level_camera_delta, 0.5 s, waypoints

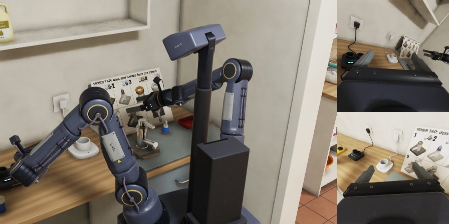R -125 774 1714, -89 36 29, 30 -3 95, 110. L -439 753 1315, -10 7 99, 91 -40 12, 110. Base. Camera 1843, 2 42 91, 100 -4 0

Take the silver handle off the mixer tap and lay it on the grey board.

R487530531488535476500 L500500500500500500500 B500500500
